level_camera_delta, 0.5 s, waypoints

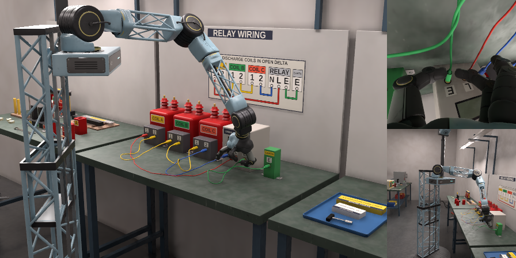R 210 704 2168, -1 87 50, -81 -30 50, 15, tips 0 -22 157, 30 97 175, 0 17 160, -30 97 175. Base. Camera 763, 0 24 97, 100 0 0

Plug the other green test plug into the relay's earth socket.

R496502500500500500499t500502501i500521487m500501500r500521487 B500500500
